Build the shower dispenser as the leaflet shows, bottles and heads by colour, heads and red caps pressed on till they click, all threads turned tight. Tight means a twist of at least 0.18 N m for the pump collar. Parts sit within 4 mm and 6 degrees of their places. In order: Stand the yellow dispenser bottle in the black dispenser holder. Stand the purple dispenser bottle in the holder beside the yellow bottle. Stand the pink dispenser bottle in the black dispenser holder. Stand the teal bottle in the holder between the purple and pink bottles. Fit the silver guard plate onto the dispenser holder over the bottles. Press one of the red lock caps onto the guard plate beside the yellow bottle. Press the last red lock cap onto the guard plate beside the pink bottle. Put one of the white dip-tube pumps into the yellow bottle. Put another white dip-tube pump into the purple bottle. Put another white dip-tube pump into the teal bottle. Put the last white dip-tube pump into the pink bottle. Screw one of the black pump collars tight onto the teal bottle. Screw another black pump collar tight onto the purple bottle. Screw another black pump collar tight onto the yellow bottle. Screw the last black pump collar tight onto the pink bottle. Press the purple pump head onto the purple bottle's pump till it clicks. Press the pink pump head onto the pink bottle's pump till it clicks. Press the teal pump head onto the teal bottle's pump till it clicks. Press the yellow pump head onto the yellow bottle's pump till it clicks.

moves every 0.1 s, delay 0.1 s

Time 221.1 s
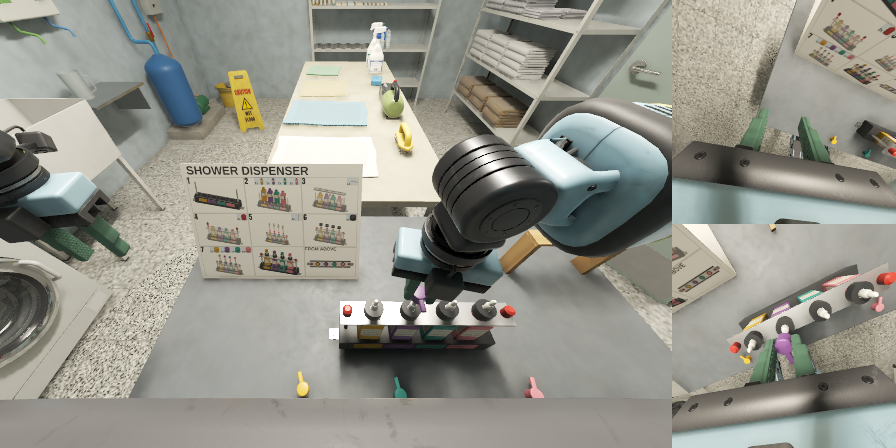C548 R532587289500600500598500479022e609529289 L410574299500600500599500517042e358534244 E500548

hold
R500501499503497501500
R501503499505495502500
R501505499505496502500
R500507499503497501500
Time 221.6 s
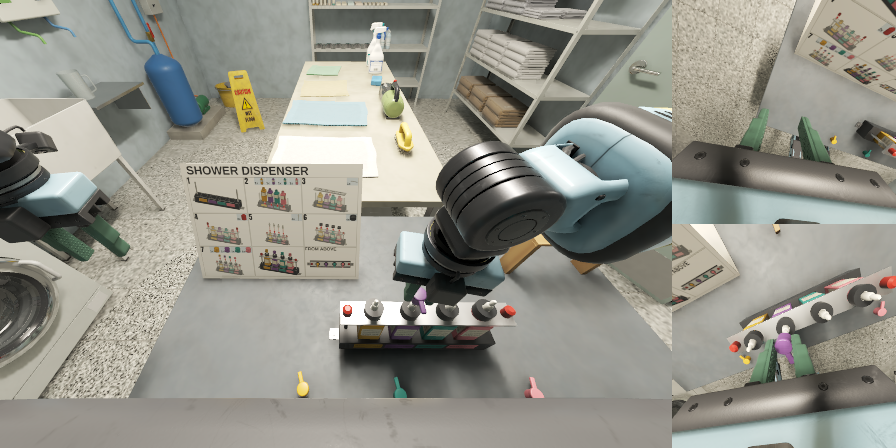C548 R532587289498600504599502483022e610530288 L410574299500600500599500517042e358534244 E500548

R500507500
R500506500
R500504500
hold
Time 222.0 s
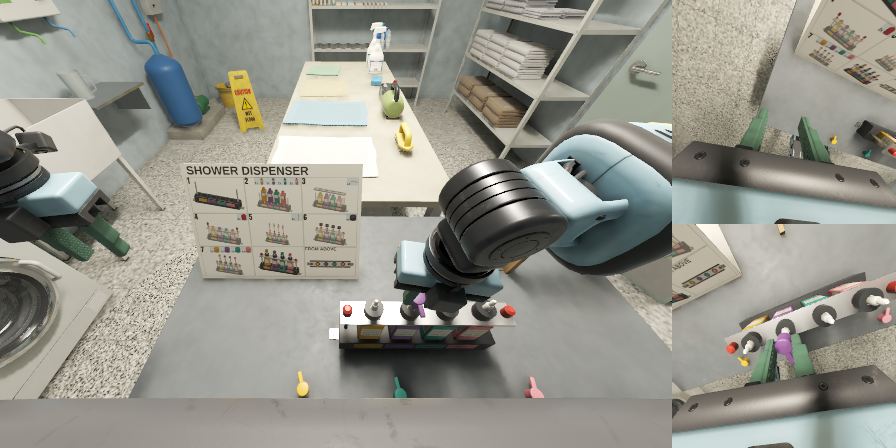C548 R532590288497600507599504486022e611531288 L410574299500600500599500517042e358534244 E500548

R500503500
hold
R500504500
R500509500
R500514500
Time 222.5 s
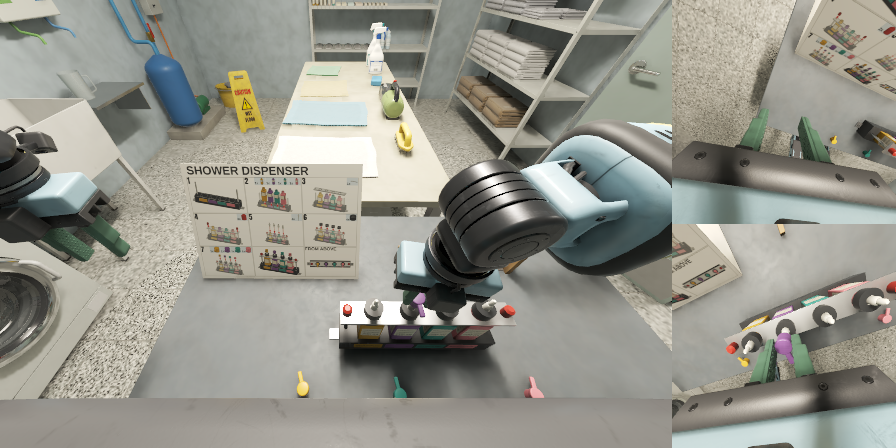C548 R532590289497600507599504486022e611531288 L410574299500600500599500517042e358534244 E500548

R500519500
R500522501
R500516502
hold
